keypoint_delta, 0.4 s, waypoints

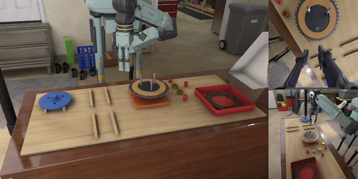R -34 371 852, 0 100 0, -22 0 -98, 29. Base. Camera 520, 0 50 87, 100 -1 0

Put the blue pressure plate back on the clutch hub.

R386504469523500485473499513 B500500500
